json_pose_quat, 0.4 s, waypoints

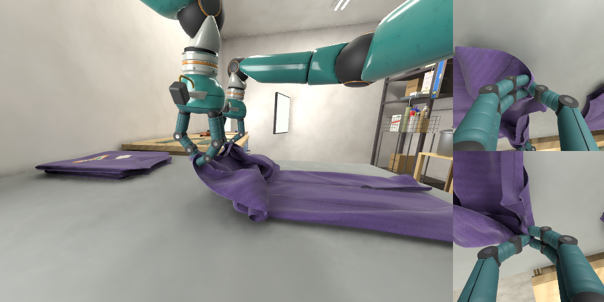R 641 -297 102, 14 9 -99, 70 70 16, 0, tips 0 -6 142, 12 7 144, -12 7 144. L 466 -135 103, 17 -1 -99, 68 73 11, 0, tips 0 5 142, 12 -7 144, -12 -7 144. Base. Head -28 10. Camera 178 -44 167, 87 -46 -17, -47 -88 0
{"right": {"position": [0.641, -0.297, 0.102], "rotation": [0.047, 0.383, 0.920, 0.067], "gripper": 0.000, "thumb": [0.000, -0.006, 0.142], "index": [0.012, 0.007, 0.144], "middle": [-0.012, 0.007, 0.144]}, "left": {"position": [0.466, -0.135, 0.103], "rotation": [0.080, 0.368, 0.926, 0.027], "gripper": 0.000, "thumb": [0.000, 0.005, 0.142], "index": [0.012, -0.007, 0.144], "middle": [-0.012, -0.007, 0.144]}, "base": [0.000, 0.000, 0.000], "head": [-0.489, 0.176]}

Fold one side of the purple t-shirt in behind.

{"right": {"position": [0.678, -0.255, 0.083], "rotation": [0.052, 0.389, 0.918, 0.053], "thumb": [0.000, 0.017, 0.127], "index": [0.012, -0.013, 0.134], "middle": [-0.012, -0.013, 0.133]}, "left": {"position": [0.502, -0.093, 0.084], "rotation": [0.056, 0.371, 0.927, -0.002], "thumb": [0.000, -0.018, 0.127], "index": [0.012, 0.013, 0.134], "middle": [-0.012, 0.013, 0.134]}, "head": [-0.487, 0.176]}
